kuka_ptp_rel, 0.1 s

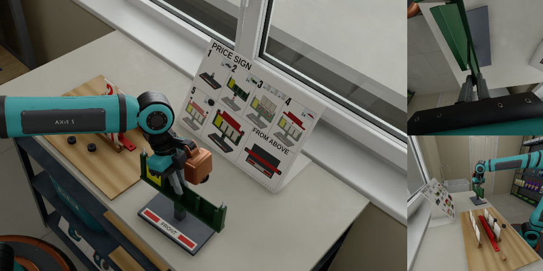R joints 37 -8 104 -20 69 55, 474 -396 1015, 2 -40 -92, 100 5 -1, 11. Camera -50 -855 1954, 54 42 -73, 66 -75 6

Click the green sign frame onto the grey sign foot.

PTP_REL {A1 -0.14, A2 0.12, A3 0.04, A4 -0.32, A5 0.07, A6 0.26}
GRIP(36.2)
